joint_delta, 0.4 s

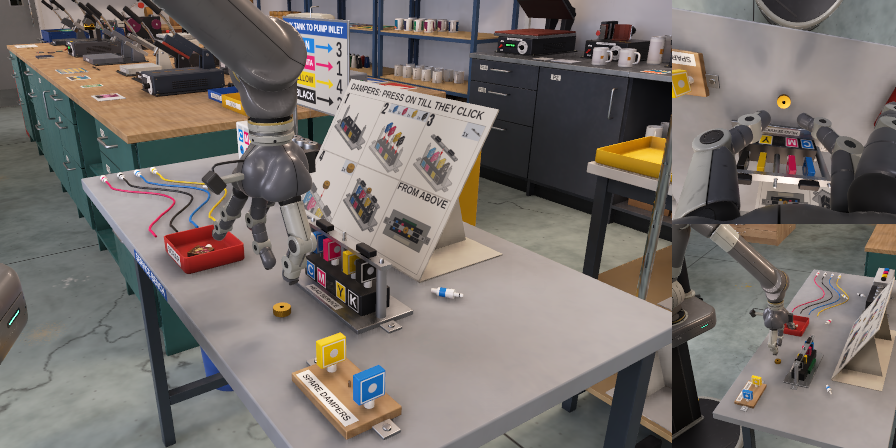R joints -17 17 10 115 -19 56 -104, 483 208 969, 0 0 -100, -49 87 0, 35, tips 0 -30 176, 30 124 157, 0 28 178, -30 124 157. Torso joints 734. Camera 463 -561 1332, 12 92 -37, 99 -14 -2

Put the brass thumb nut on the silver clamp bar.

R491526487514518450510499t500500500i500500500m500500500r500499501
